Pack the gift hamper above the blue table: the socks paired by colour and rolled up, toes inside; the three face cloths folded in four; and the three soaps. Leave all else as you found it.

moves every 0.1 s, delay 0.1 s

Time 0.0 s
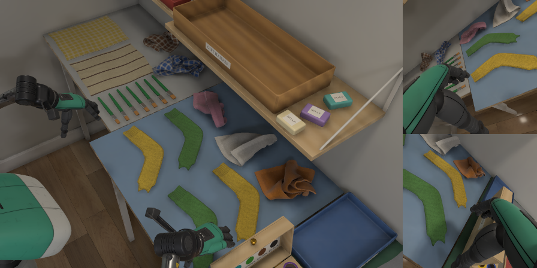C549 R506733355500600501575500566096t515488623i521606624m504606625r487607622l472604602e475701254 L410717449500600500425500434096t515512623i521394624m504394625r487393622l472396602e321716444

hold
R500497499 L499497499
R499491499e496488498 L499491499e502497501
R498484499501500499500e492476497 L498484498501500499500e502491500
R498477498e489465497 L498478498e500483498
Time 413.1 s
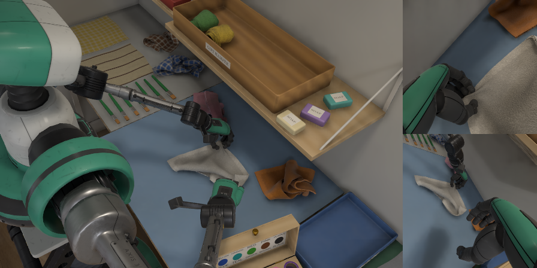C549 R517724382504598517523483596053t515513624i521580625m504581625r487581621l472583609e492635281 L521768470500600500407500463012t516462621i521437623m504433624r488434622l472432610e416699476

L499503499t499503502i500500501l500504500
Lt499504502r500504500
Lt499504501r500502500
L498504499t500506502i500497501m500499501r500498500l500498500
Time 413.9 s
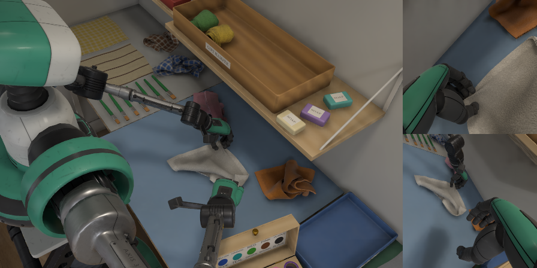C549 R517723382505598517523483596053t515513624i521580625m504581625r487581621l472583609e492635281 L521767470501600500407501463019t515469624i521436625m504435625r488435622l473432610e416699476

Lt501489497i500504499m500502499
L499503500t502485496i500507498m500504499
Lr500501500
L499503500r500501500
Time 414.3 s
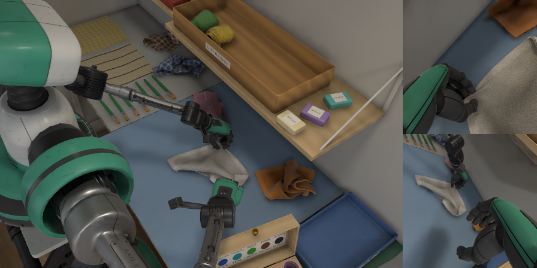C549 R517724382504598517523483596053t515513624i521580625m504581625r487581621l472583609e492635281 L521767470500600500407501463006t516459621i521439624m504437624r488439622l473437610e416699476

Lt500494498i500505499m500503500r500502500l500501500
hold
Lt500493498l500502500
L499504499i500505498m500503499r500501500
Lt500492497r500502500
Li499506499m500503499l500501500
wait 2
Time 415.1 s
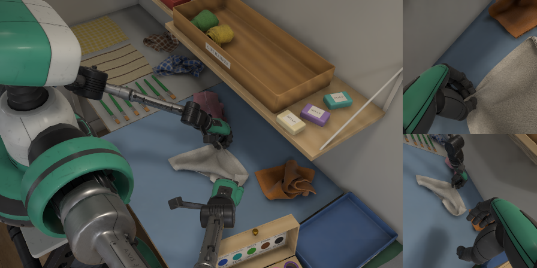C549 R517724381504598517523483596053t515513624i521580625m504581625r487581621l472583609e492635281 L521767470501600500407501463004t516458622i520441624m504439624r488442622l473440610e416699476

Lt501492497i500506498m500503500l500501500
hold
L498504500t501491497i500506498
Lm500503499r500501500
hold
L498502500i500507498l500501500
L497499500
L495494499
L493487498m500504499
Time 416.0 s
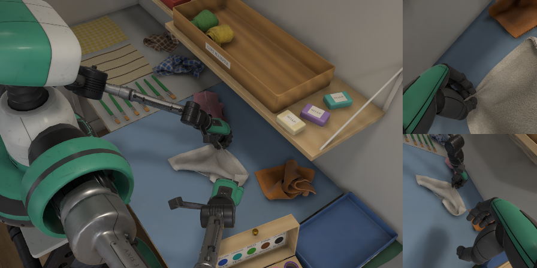C549 R517724382504598517523483596053t515513624i521580625m504581625r487581621l472583609e492635281 L520767470500600500407500463003t516458622i521441625m504440624r488443622l473442610e415699477

L491481497500501500500t501491497r500501500
L489478497500504500500
L487476496500508501500t501490497l500501500
L485473495500512501500t501490496i500508498
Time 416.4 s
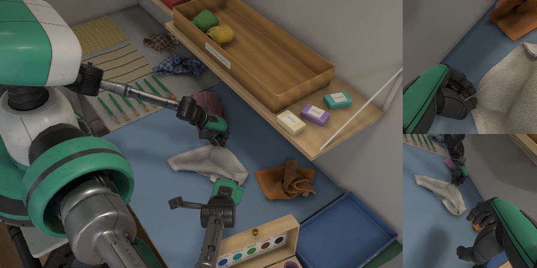C549 R517724382504598517523483596053t515513624i521580625m504581625r487581621l472583609e492635281 L516759469500600500406500466003t516458622i521441625m504440625r488444622l473442610e410697481

L482470494500514501500m501504499r500501500
L479468493499515501500t500490496
L478466492499515501500t500489496i499508497l500501500
L477465491499515500500m500504498
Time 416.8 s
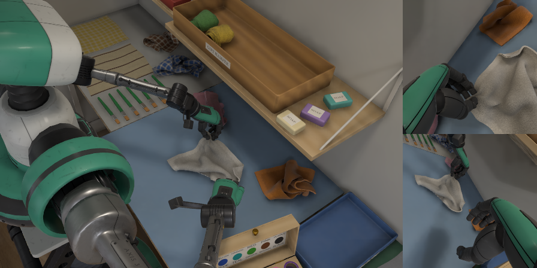C549 R517724382504598517523483596053t515513624i521580625m504581625r487581621l472583609e492635281 L508746466499600500401500486003t517458623i521441625m504441625r488445622l473443609e402691489

L478465492500515500500r500501500
L479465493500515501500i500509497e485479516
L480464494499515501500e487478515
L481465495499514501500
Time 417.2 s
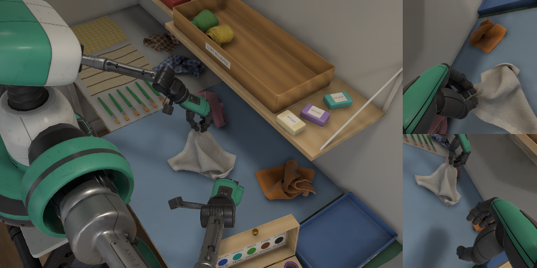C549 R517724382504598517523483596053t515513624i521580625m504581625r487581621l472583609e492635281 L499731463500600501400500507002t518458623i521441625m504441625r488446622l473444609e395683496

L483465497499514501500i499509497
L485464498500515501500
L485463499500515501500
L485463500499515500500
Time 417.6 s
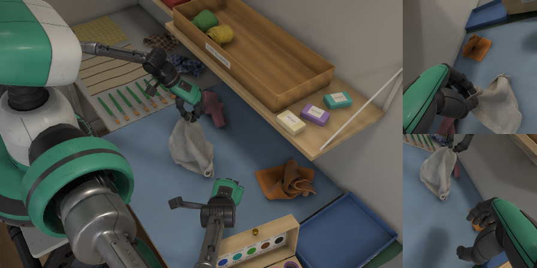C549 R517724382504598517523483596053t515513624i521580625m504581625r487581621l472583609e492635281 L493719461499600501403499526002t518458623i521441625m504441624r488446622l473444609e392677499

L485464500499515500500
L486464500499514500500
L488465501500514501500
L490467501500515501500
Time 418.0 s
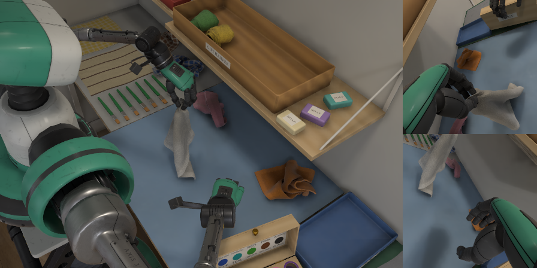C549 R517724382504598517523483596053t515513624i521580625m504581625r487581621l472583609e492635281 L486701461500600500412500548002t518458623i521441625m504441624r488446622l473444609e389670501

L491470500500514501500
L493473500499511500500
L494475501499508500500
L494476501500507501500
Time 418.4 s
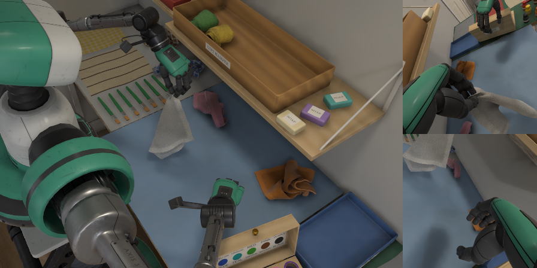C549 R517724382504598517523483596053t515513624i521580625m504581625r487581621l472583609e492635281 L482689461500600500422500563002t519458623i521441625m504441624r488446622l473444609e390666502

L495477500500506501500
L496479500500506500500
L497480501500506500500e504491502
L497481501500506500500
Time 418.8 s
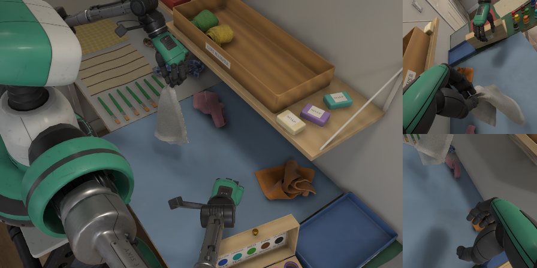C549 R517724382504598517523483596053t515513624i521580625m504581625r487581621l472583609e492635281 L480680461499600500429499570002t519458623i521441625m504441624r488446622l473444609e392663503

L498485501500505501500
L499489500500503501500
L500493500500502500500
hold
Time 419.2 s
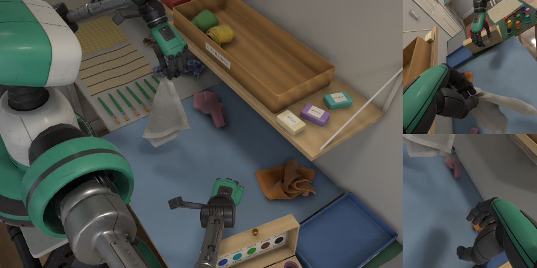C549 R517724382504598517523483596053t515513624i521580625m504581625r487581621l472583609e492635281 L479674461499600500433499574002t519458623i521441625m504441624r488446622l473444609e394661503

hold
hold
hold
hold
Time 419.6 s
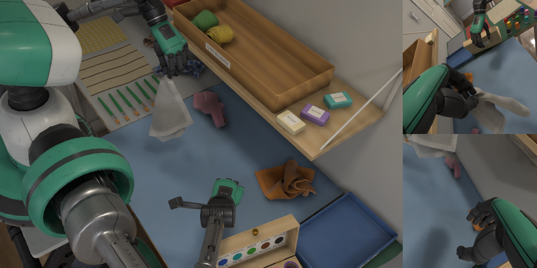C549 R517724382504598517523483596053t515513624i521580625m504581625r487581621l472583609e492635281 L479674461499600500434499575002t519458623i521441625m504441624r488446622l473444609e394662503

hold
hold
hold
hold
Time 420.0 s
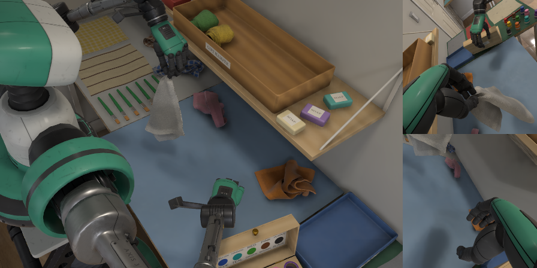C549 R517724382504598517523483596053t515513624i521580625m504581625r487581621l472583609e492635281 L479674461499600500434499575002t519458623i521441625m504441624r488446622l473444609e394662503

hold
hold
hold
hold
